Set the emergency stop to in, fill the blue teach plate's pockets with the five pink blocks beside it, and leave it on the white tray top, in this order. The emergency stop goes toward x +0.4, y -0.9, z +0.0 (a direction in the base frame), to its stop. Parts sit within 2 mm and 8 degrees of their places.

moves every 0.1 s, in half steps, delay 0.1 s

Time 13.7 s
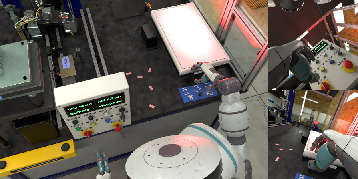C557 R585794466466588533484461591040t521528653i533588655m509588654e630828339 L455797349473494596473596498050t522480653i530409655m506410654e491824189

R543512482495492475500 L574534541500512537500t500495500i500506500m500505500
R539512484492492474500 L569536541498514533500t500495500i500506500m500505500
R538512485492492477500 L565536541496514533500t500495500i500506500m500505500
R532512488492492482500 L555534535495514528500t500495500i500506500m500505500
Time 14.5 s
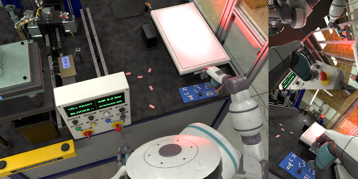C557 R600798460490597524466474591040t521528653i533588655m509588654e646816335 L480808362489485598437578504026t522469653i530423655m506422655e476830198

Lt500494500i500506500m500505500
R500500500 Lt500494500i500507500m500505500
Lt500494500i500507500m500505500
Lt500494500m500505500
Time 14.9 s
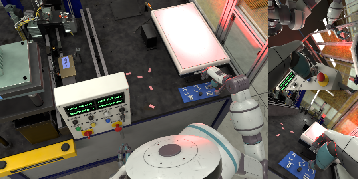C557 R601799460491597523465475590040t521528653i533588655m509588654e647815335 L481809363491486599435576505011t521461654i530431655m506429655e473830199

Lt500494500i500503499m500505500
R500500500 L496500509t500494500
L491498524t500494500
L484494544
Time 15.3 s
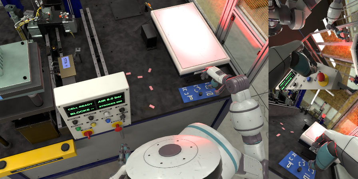C557 R601799460491597523465475590040t521528653i533588655m509588654e647815335 L481809363492486599435576505000t522455654i530436655m506434655e473830199

L477490564t501491497i500506498m500503499
L475490569t502482493i499512495m500506497
L478494559t502479491i499514494m500507496
L485498543t502483494i499512495m500504498
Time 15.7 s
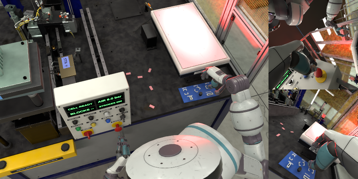C557 R601799460491597523465475590040t521528653i533588655m509588654e647815335 L477807375492486599435576505000t521449653i530436655m506438654e469835211

L489500534t501492497i500507498m500501500
L489498529t501500499i501502499m500498501
L488498539t501498498i501504498m500499500
L488498544t501487494i500512495m501504498
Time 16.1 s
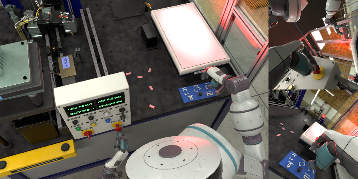C557 R601798459491597523465475590040t521528653i533588655m509588654e647815335 L475807380492486599435576505000t521447652i530435655m506438654e466837217

L490498543t503475488i499521490m501509495
L497500515t503474487i499521490m501509495
L502502492t504474487i501525488m501508496
L510502465t505479490i505523490m501505498
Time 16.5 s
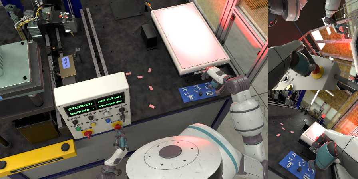C557 R601799459491597523465475590040t521528653i533588655m509588654e647815335 L475807383492486599435576505000t520444649i525433655m506439652e465838219

L518502434t503499499i505505497m500490501
L526500413t501524503i504482501m499479502e537470416
L530498404t501532504i504476501m499474503e541462410
L527498415t501530503i502478501m500482501
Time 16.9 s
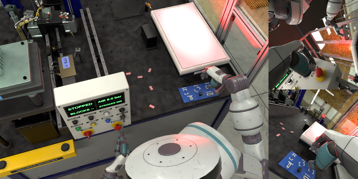C557 R600799460491597523465475590040t521528653i533588655m509588654e647815335 L476807375492486599435576505000t520445649i526432654m507435652e469834208

L519498436i502487500m500486500
L510500462t500505500i501495499
Lt500501500
L502500496
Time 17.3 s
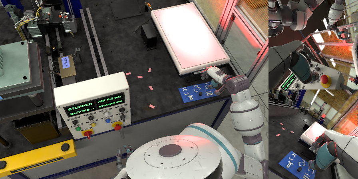C557 R601799460491597523465475590040t521528653i533588655m509588654e647815335 L481807358492486599435576505049t521477653i530408655m506408654e474827194

hold
hold
R501510502t500501500i500498500m500498500
R500526504t500503500
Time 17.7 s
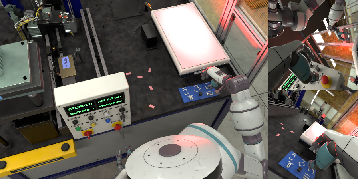C557 R601799460491597523465475590040t521528653i533588655m509588654e647815335 L482807358492486599435576505050t521477653i530407654m506407654e475827194

R502554508t500501500m500499500
R504578511500498500500t500503500i500498500m500499500e471526470
R504600516501496502500t500499500i501500500
R504610519503496501500
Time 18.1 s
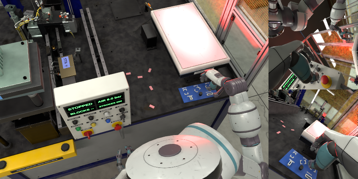C557 R601806461491597523465475590036t521530653i533587655m509587654e644818331 L482807358492486599435576505050t521477653i530407654m506407654e475827194

R502608520i500501500
R503594517503498501500m500501500
R501568511
R501540506500498500500
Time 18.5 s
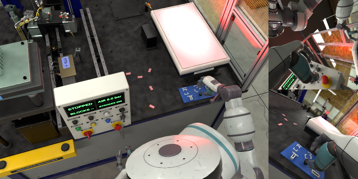C557 R602830465490597523463474589037t521529653i534587655m509586654e638823325 L482807358492486599435576505050t521477653i530407654m506407654e475827194

R499518503
hold
hold
hold
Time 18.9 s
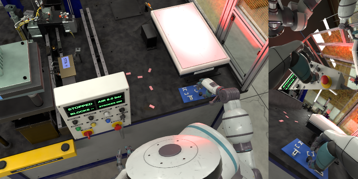C557 R602835466490597523462474589037t521529653i533587655m509587654e637823325 L482807358492486599435576505050t521477653i530407654m506407654e475827194

hold
R501506502
R499514503502500499500
R500526504
R500534504e484512493
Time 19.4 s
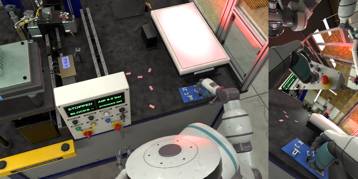C557 R602836466490597524462474589037t521529653i533587655m509587654e636824324 L482807358492486599435576505050t521477653i530407654m506407654e475827194

R500532504503500501500
R498524504
hold
hold
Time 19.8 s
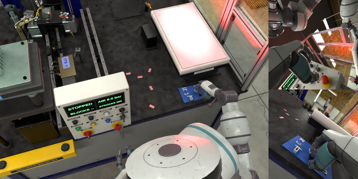C557 R602842467490596525462473588037t521529653i533587655m509587654e634825323 L482807358492486599435576505050t521477653i530407654m506407654e475827194

hold
Rt500503500i500496500m500497500
Rt500504500i500495500m500495500
Ri500495500
Rt500503500i500495500m500495500
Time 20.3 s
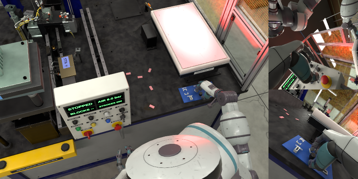C557 R602843467490596525462473588031t521532653i533583655m509584654e634826323 L482807358492486599435576505050t521477653i530407654m506407654e475827194

Rt500503500i500495500m500495500
Rt500503500i500495500m500495500
Rt500503500i500495500m500495500
Rt500504500i500495500m500495500
